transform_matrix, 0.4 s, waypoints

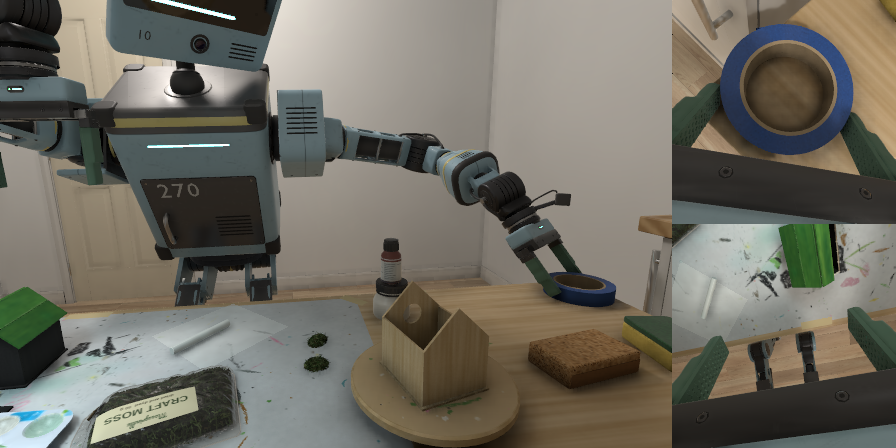R 493 -98 1003, 0 0 -100, 0 -100 0, 110. L 401 731 771, 52 36 -77, 56 -83 -1, 110. Camera 1010 232 1030, -97 10 -20, 11 99 -3
right matrix: 1.000 0.000 0.000 0.493 0.000 -1.000 0.000 -0.098 0.000 0.000 -1.000 1.003; gripper: 0.110
left matrix: 0.641 0.563 0.522 0.401 0.429 -0.827 0.364 0.731 0.636 -0.009 -0.771 0.771; gripper: 0.110

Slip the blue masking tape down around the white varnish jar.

left matrix: 0.645 0.555 0.525 0.400 0.423 -0.832 0.359 0.731 0.636 -0.009 -0.771 0.771; gripper: 0.088
